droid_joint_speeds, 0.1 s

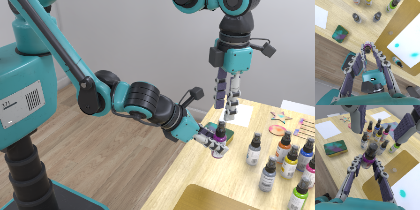R joints -12 61 146 32 49 -44, 756 76 986, 55 53 -64, 69 -72 0, 32. L joints -8 61 101 0 90 51, 761 81 1097, 0 0 -100, 69 -73 0, 42. Torso joints 304. Camera 897 -516 1478, -40 74 -54, 88 47 0

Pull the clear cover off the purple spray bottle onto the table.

[0.00, 0.00, 0.00, 0.00, 0.00, 0.00, 0.81, -0.01, 0.12, 0.21, 0.00, 0.00, 0.01, 0.64, 0.000]
